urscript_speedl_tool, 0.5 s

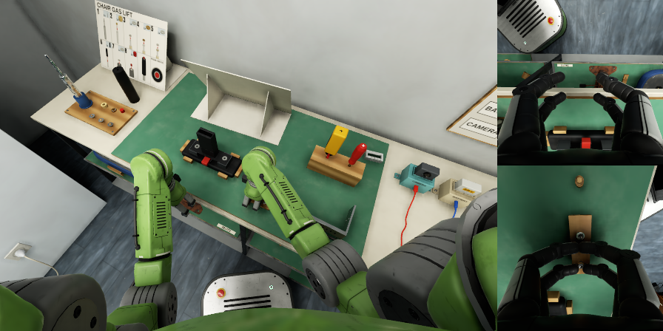R 28 788 319, 0 100 0, -45 0 -89, 0, tips 18 -8 130, 18 5 130, -18 11 130, -18 -10 130. L -235 740 281, 0 100 0, -89 0 46, 46, tips 18 31 147, 18 -31 147, -18 -31 147, -18 31 146. Base. Camera 815, 0 86 50, 100 0 0

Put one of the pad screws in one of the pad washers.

speedl(in_tool([-0.046, -0.020, -0.114, 0.00, 0.00, 0.00]), a=5) # right
rq_move(255) # right
set_thumb([0.000, 0.000, 0.000]) # right
set_index([0.000, 0.000, 0.000]) # right
set_middle([0.000, 0.000, 0.000]) # right
set_ring([0.000, 0.000, 0.000]) # right
speedl(in_tool([0.000, 0.000, 0.000, 0.00, 0.00, 0.00]), a=5) # left
rq_move(162) # left
set_thumb([0.000, 0.000, 0.000]) # left
set_index([0.000, 0.000, 0.000]) # left
set_middle([0.000, 0.000, 0.000]) # left
set_ring([0.000, 0.000, 0.000]) # left
set_base([0.000, 0.000, 0.000])
